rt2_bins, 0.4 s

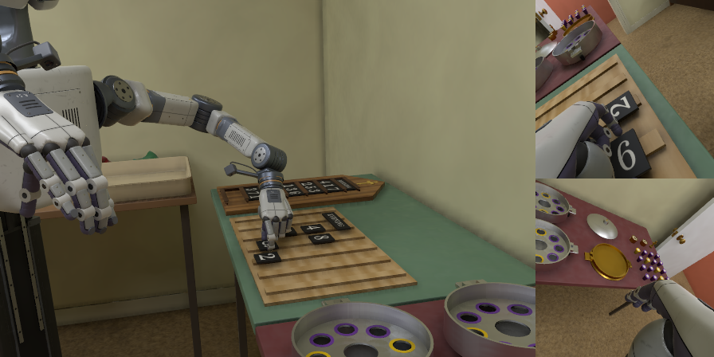R 516 -353 322, 0 0 -100, 100 0 0, 96, tips 15 -12 123, 21 106 124, 4 106 125, -13 107 122, -28 104 102. L 432 314 18, -9 -6 -99, -59 81 0, 37, tips 14 -11 115, 15 -81 114, 6 -45 64, -10 -41 58, -22 -41 52. Base. Camera 959 -744 488, -43 87 -25, 90 43 -5

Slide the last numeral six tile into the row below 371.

0 128 128 128 128 128 128 0 128 128 128 128 128 128 128 128 128 128 128 128 128 128 128 128 128 145 128 128 128 135 128 130 130 128 122 134 128 129 135 128 128 133 128 130 132 128 128 128
